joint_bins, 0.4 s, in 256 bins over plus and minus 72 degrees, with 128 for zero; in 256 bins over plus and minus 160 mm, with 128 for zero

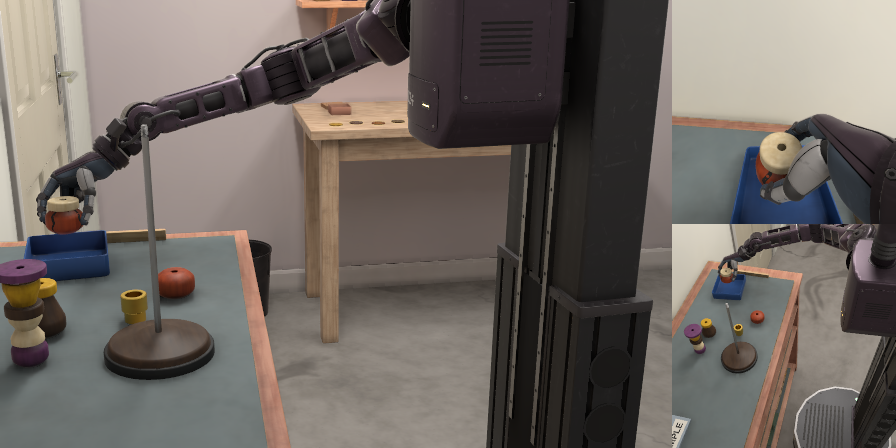R joints 47 57 -58 73 -102 29 -140, 603 -321 962, 21 53 -82, 93 -37 0, 52, tips 13 6 105, 20 70 105, 6 71 105, -8 36 47, -19 35 42. Torso joints 770. Base. Camera 477 1033 1359, -22 -93 -30, -97 23 0

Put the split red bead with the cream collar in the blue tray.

127 125 128 124 129 126 126 119 128 128 128 128 128 128 128 128 128 128 128 128 128 128 128 128 128 128 128
